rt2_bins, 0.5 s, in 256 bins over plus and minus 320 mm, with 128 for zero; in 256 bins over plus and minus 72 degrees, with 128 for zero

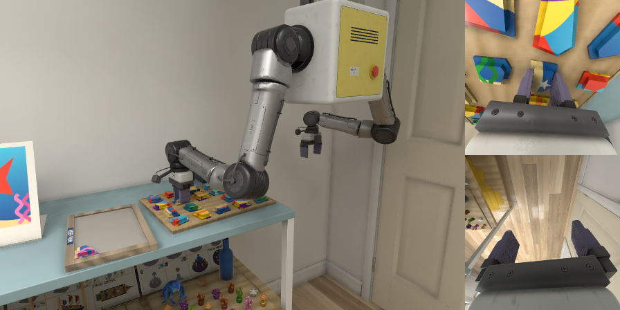R 338 -356 940, 0 0 -100, 0 -100 0, 94. L 369 365 887, 0 0 -100, 100 -6 0, 33. Base. Camera -565 893 1287, 75 -62 -23, -64 -77 -2

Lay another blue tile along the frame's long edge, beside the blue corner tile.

0 128 128 128 128 128 128 0 128 129 137 128 128 127 184 128 128 128
